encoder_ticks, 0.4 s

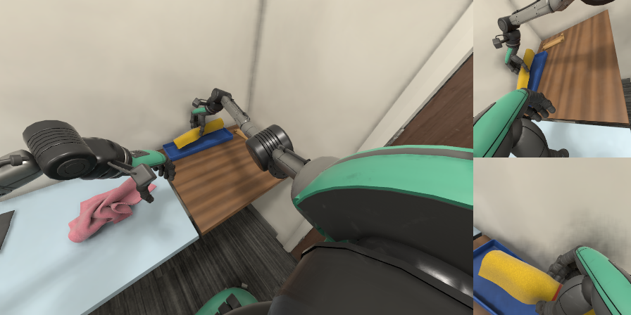R joints 68 26 -14 35 48 -63 -19, 711 -367 878, 1 20 -98, 100 9 3, 33, tips 17 16 126, 21 65 126, 4 64 127, -13 64 122, -28 60 110. L joints 84 25 -79 111 65 -66 27, 420 -94 959, 0 1 -100, -51 86 1, 60, tips 15 -9 124, 21 -84 126, 4 -84 125, -12 -84 122, -28 -87 109. Torso joints 244. Base. Head -41 37. Camera 117 -57 1303, 52 -53 -67, -65 -75 8
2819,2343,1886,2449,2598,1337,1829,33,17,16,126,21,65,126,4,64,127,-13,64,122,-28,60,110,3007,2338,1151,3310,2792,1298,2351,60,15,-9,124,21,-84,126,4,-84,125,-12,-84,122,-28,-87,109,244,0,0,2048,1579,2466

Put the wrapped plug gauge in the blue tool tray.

2843,2336,1883,2411,2598,1342,1816,19,15,29,124,21,63,125,4,63,125,-13,64,121,-28,60,110,3006,2337,1150,3306,2793,1299,2348,61,15,-9,124,21,-85,126,4,-85,125,-12,-84,122,-28,-87,109,244,0,0,2048,1580,2466
